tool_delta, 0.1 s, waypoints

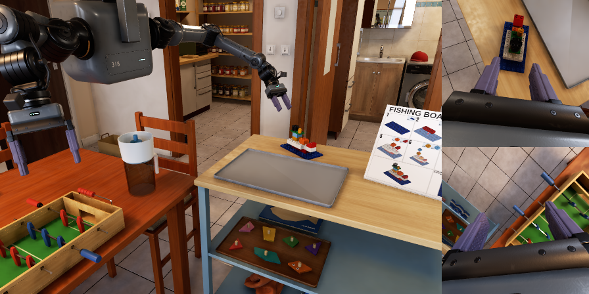R -372 283 614, 18 95 -25, -92 8 -38, 94. L 301 409 1494, 35 69 -63, -88 1 -48, 50. Base. Camera 591, -1 38 93, 100 2 0

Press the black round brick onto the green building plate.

done
